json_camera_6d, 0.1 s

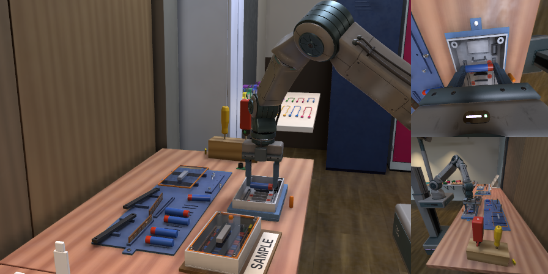R 162 131 1261, 1 97 24, 96 6 -27, 64. Base. Camera 470, 0 -97 -24
{"arm": {"position": [0.162, 0.131, 1.261], "rotation": [0.273, -0.235, 0.933, 0.962, 0.061, -0.267], "gripper": 0.064}, "base": [0.000, 0.000, 0.000]}

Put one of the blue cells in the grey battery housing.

{"arm": {"position": [0.163, 0.141, 1.264], "rotation": [0.273, -0.235, 0.933, 0.962, 0.062, -0.266], "gripper": 0.054}, "base": [0.000, 0.000, 0.000]}
